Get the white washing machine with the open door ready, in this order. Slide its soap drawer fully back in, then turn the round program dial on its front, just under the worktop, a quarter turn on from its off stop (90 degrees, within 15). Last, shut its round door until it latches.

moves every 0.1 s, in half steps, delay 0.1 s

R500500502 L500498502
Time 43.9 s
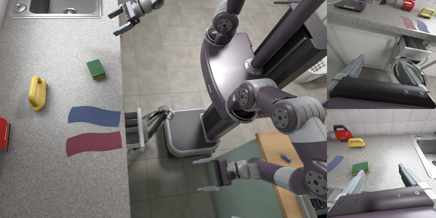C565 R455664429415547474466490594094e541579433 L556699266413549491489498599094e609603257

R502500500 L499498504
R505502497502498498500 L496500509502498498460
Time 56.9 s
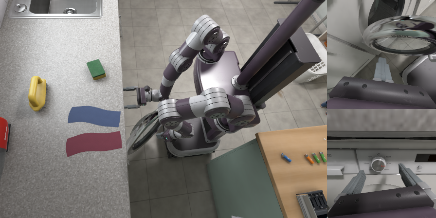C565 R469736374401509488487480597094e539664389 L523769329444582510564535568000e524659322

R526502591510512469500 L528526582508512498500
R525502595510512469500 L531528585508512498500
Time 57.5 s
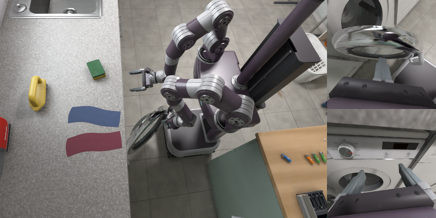C565 R477737401409541501489474596094e538646402 L529777353446581522571530563000e529668351

R529500596511514467500 L466502559507496505500
R529500594511514467500 L454498559508494507500
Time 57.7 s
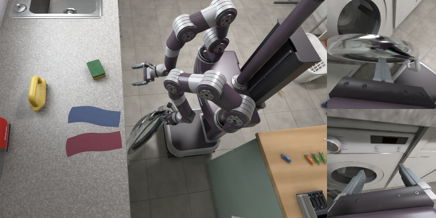C565 R480737412415552507491471595094e538640408 L526778360445580523570530565000e532669360

R528500590511512467500 L440498562508494508500
R526498582510510471500 L439498556508492508500
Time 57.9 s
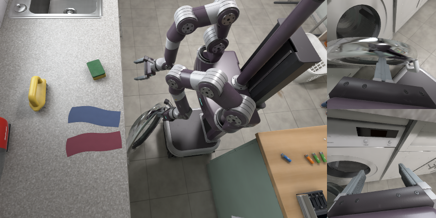C565 R483737424424563514491468594094e538632416 L518778368441577524567530568000e535667367

R520498563507510478500 L435498551508492510500
R512498534505506487500 L432498546508492510500
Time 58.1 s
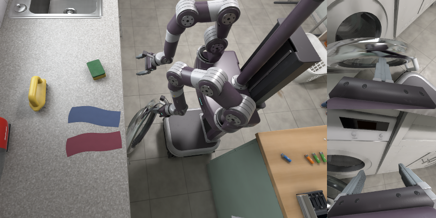C565 R485737430429568517491466594094e539630419 L513778373438575524564530571000e535667368

R505496513 L429496540508492508500
R503498503502502498500 L428496536508492508500
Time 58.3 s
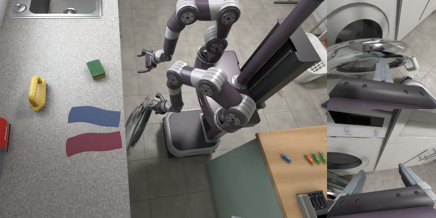C565 R486737433432571519491466593094e539629421 L505778378435572524561530574000e535667370

L427496532508492508500
L426498526508492508500
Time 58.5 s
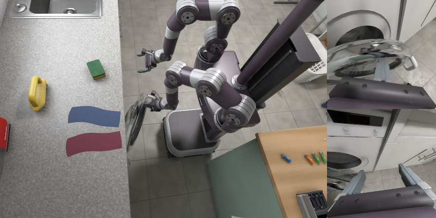C565 R486737433432571520491465593094e539628421 L497778382432569524558530576000e535668370

L429498522508494508500
L436496516506494509500
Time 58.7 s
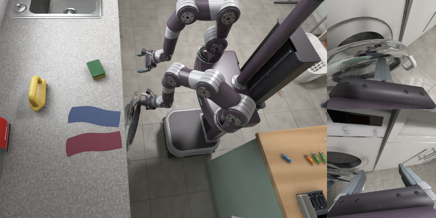C565 R486737433433571520491465593094e539628421 L488778384429566524554529579000e533670369

L441496511506494507500
L448498505506494507500
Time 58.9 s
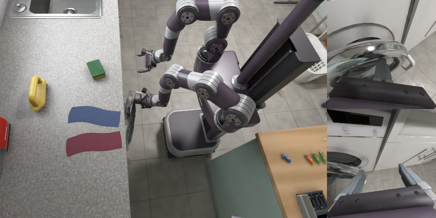C565 R486737433433571520491465593094e539628421 L481778386427563524552529580000e532672368

L453498502503496505500
L459498501503496505500
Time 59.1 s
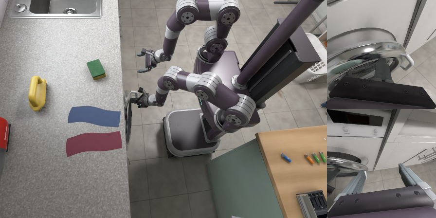C565 R486737433433571520491465593094e539628421 L475778387425561524549529582000e531674367

L463496500505496505500
L469498501
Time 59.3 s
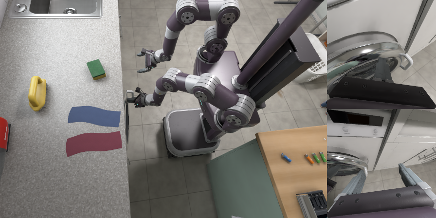C565 R486737433433571520491465593094e539628421 L470778387423560523548528583000e530676366

L473498500503498503500
L477498497
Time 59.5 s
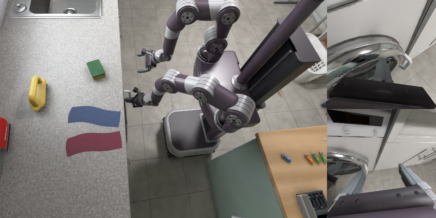C565 R486737433433571520491465593094e539628421 L466778387422558524546528584000e530678365

L481496498
L487496499500500502500
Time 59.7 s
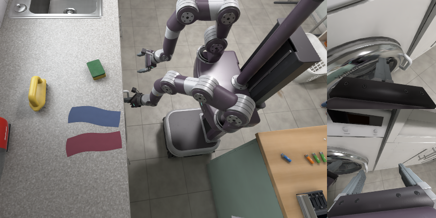C565 R486737433433571520491465593094e539628421 L465779387422558524546528584000e529678364

L487496499
R500498498
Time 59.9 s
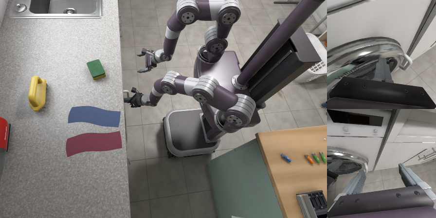C565 R486737433432571520491465593094e539628421 L465779387422558524546528584000e529679364

hold
hold
hold
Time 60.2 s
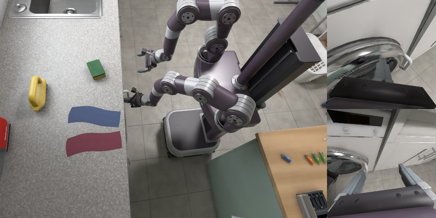C565 R486737433432571520491465593094e539628421 L465779387422558524547528584000e529679364

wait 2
R500498498
hold
Re475498497
Re475498497
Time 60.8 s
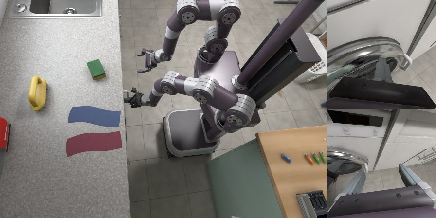C565 R486737433432571520491465593094e539628421 L465779387422558524547528584000e529679364

hold
hold
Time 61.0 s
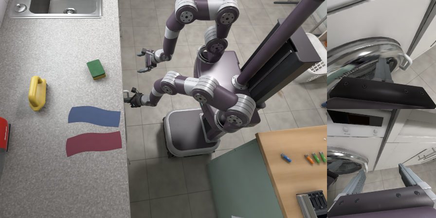C565 R486737433432571520491465593094e537628421 L465779387422558524547528584000e529679364

R500498498 L494496499
L504494499
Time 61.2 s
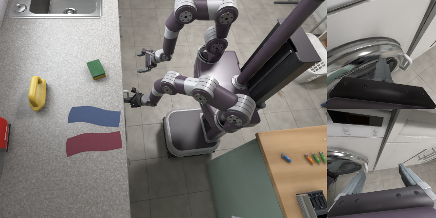C565 R486737433432571520491465593094e536628421 L465779387422558524547528584000e529679364

L530488498
L563482497500498500540
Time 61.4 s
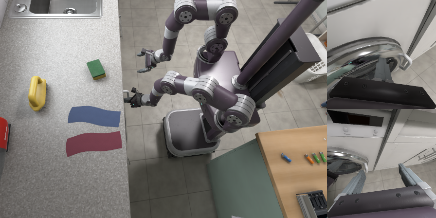C565 R486737433433571520491465593094e536628421 L465778387422558524546528584000e529678364

L582480492499498496540
Re502500500 L589480487496500491540e512454526
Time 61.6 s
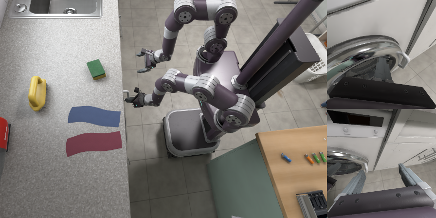C565 R486737433433571520491465593094e536628421 L471776387422558523546528584009e531675366

R502498498 L591480474494500481540
L594478461492500473540
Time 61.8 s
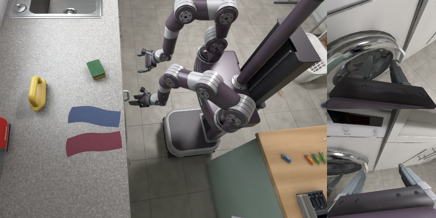C565 R486737433432571520492465593094e537628421 L483774385425562522547527584064e533666370

L591480460492500471515
L582482462492500473500
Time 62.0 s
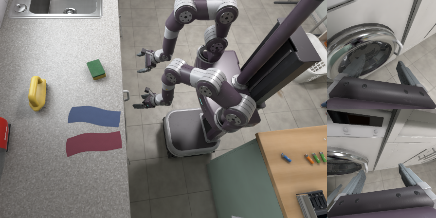C565 R486737433433571520491465593094e536628421 L491772382430568521549525583089e533662370

L556488474494500481500
L528492486496500491500
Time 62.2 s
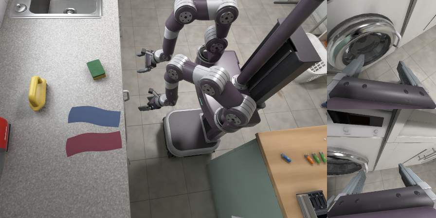C565 R486737433433571520491465593094e537628421 L500770378437576519552522583094e534656370

L513496493
L505498497500500498500
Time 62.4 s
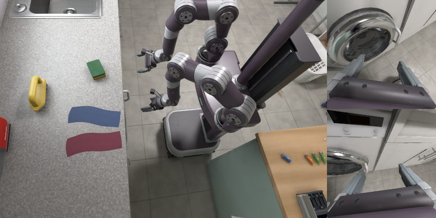C565 R486737433433571520491465593094e537628421 L503769376440578518553521582094e534654370

hold
hold
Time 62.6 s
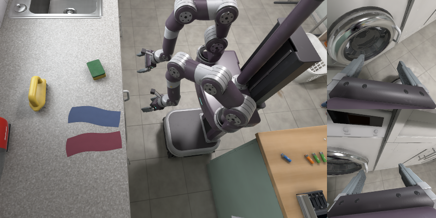C565 R486737433433571520491465593094e537628421 L503769376441579518553521582094e534654369

hold
hold
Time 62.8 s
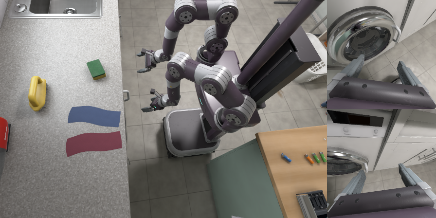C565 R486737433433571520491465593094e537628421 L503769376441579518553521582094e534653369

hold
hold
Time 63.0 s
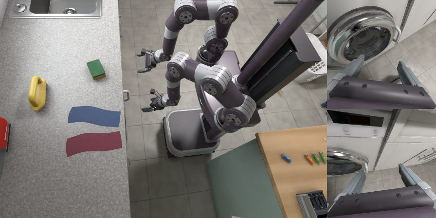C565 R486737433433571520491465593094e537628421 L503769376441579518553521582094e534653369

hold
hold
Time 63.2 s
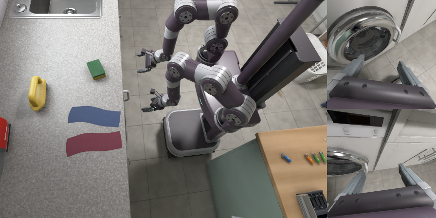C565 R486737433433571520491465593094e537628421 L503769376441579518553521582094e534653369

done
